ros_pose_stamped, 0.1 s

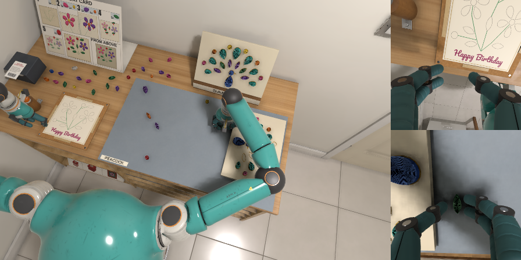R 528 -363 829, 0 0 -100, 5 100 0, 26, tips 0 -22 146, 12 21 147, -12 21 147. L 393 384 912, 1 0 -100, 0 -100 0, 40, tips 0 29 145, 12 -28 147, -12 -28 147. Base. Camera 65 -296 1812, 40 5 -92, 14 -99 1
right_pose: {position: {x: 0.5280, y: -0.3629, z: 0.8292}, orientation: {x: -0.023, y: -1.000, z: -0.002, w: 0.002}}
right_gripper: {position: 0.0257}
right_thumb: {thumb_x: 0.0000, thumb_y: -0.0221, thumb_z: 0.1459}
right_index: {index_x: 0.0115, index_y: 0.0207, index_z: 0.1470}
right_middle: {middle_x: -0.0115, middle_y: 0.0206, middle_z: 0.1470}
left_pose: {position: {x: 0.3933, y: 0.3842, z: 0.9117}, orientation: {x: -1.000, y: 0.000, z: -0.005, w: 0.001}}
left_gripper: {position: 0.0400}
left_thumb: {thumb_x: 0.0000, thumb_y: 0.0293, thumb_z: 0.1454}
left_index: {index_x: 0.0115, index_y: -0.0278, index_z: 0.1468}
left_middle: {middle_x: -0.0115, middle_y: -0.0278, middle_z: 0.1468}
base: {forward: 0.0000, left: 0.0000, turn_left: 0.000}

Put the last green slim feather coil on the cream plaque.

right_pose: {position: {x: 0.5282, y: -0.3628, z: 0.8271}, orientation: {x: -0.023, y: -1.000, z: -0.003, w: 0.001}}
right_thumb: {thumb_x: 0.0000, thumb_y: -0.0222, thumb_z: 0.1459}
right_index: {index_x: 0.0115, index_y: 0.0208, index_z: 0.1469}
right_middle: {middle_x: -0.0115, middle_y: 0.0207, middle_z: 0.1470}
left_pose: {position: {x: 0.3935, y: 0.3842, z: 0.9116}, orientation: {x: -1.000, y: 0.000, z: -0.005, w: 0.001}}
left_thumb: {thumb_x: 0.0000, thumb_y: 0.0296, thumb_z: 0.1457}
left_index: {index_x: 0.0115, index_y: -0.0278, index_z: 0.1469}
left_middle: {middle_x: -0.0115, middle_y: -0.0278, middle_z: 0.1469}
